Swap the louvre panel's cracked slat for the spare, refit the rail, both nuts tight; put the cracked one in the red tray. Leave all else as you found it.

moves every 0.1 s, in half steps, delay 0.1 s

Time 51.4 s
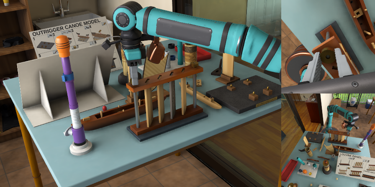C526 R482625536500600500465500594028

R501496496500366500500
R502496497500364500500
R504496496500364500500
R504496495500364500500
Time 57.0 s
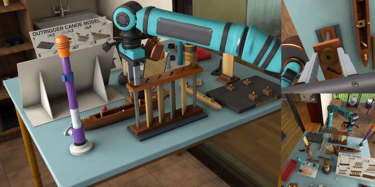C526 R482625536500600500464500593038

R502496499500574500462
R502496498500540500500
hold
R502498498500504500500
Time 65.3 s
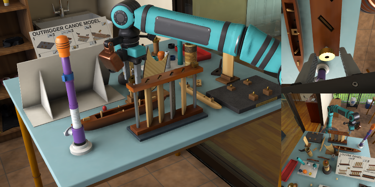C526 R481623534500600500567500426038

R504498496
hold
hold
R504496496496500504500
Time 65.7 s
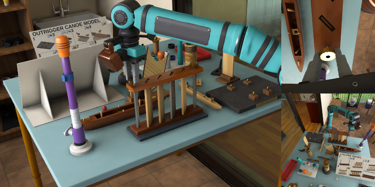C526 R481623535500600501567501426028

R503496497489500512500
R503496497483500519500
R503494497479500524500
R503494497477500525500
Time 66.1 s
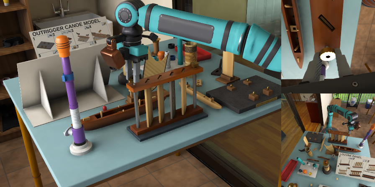C526 R481623535493600494567501426028

R503492497476500527500
R503490497476500527500
R504488498477500525500
R506486497481500521500
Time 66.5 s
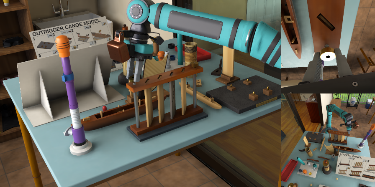C526 R481622535477595480567500426028

R504486498485500516500
R503486500489500512500
R503484500
R503486497
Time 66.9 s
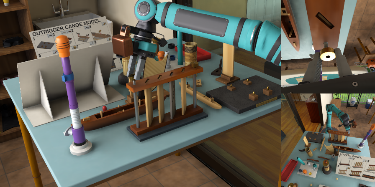C526 R481620535468590471567500426028

hold
hold
hold
R493492483500524500500
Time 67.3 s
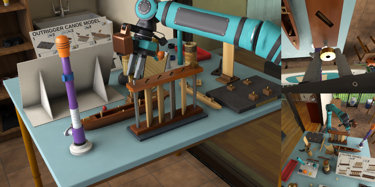C526 R481619535468590471567500426028

R484486470500552500500
R476478451502580501500
R473476444502596501500
R470480441501604503500
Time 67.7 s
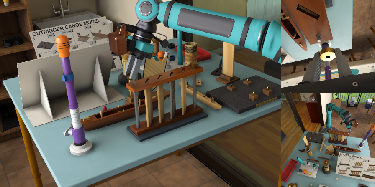C526 R478617529461591483540500408028

R471486443501604503500
R471502446502604502500
R469528453502604502500
R466560460502602502500
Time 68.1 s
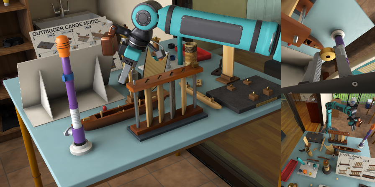C526 R472616520459591509478500402028

R464594473501590502500
R466618485501578502500
R469634494500568500500
R470640499500562500500
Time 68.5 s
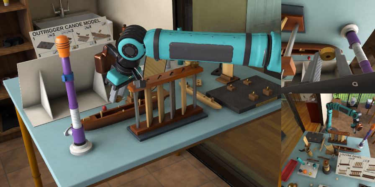C526 R466633516469590530431500427028

R472642498500560500500
R474638500502556501500
R481626497502542501500
R488610498500526500500
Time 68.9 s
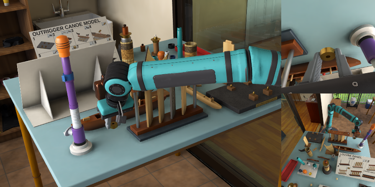C526 R460659516481590539410500456028

R496586498500512500500
R503564499
R503540499
R503522499
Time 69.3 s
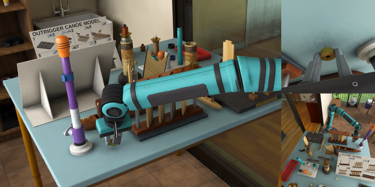C526 R459674516484590540407500463028

hold
R503502499
hold
hold
R503498499500500500518
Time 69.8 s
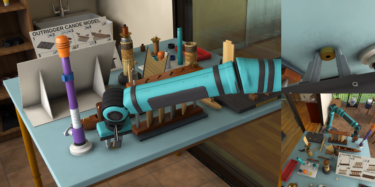C526 R459676516484590540407500463028

hold
hold
hold
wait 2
R501470496
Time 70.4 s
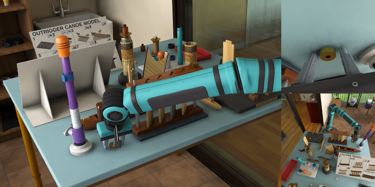C526 R459676516484590540407500463046

R503440497
R509408493500500504500
R518388488503498508500
R530372479505496515500
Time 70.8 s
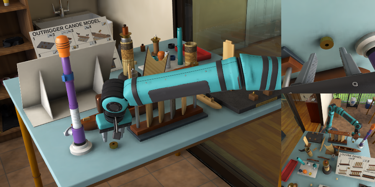C526 R460664516482590541407498463046

R541362473505496519500
R555360475504500521500
R565364484502508522500
R584378502496522524500
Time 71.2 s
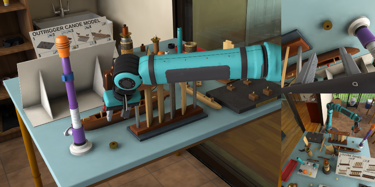C526 R467643512473586543408490462046

R601398521490536526500
R619422541482550525500
R628444553477560527500
R632458563474566525500
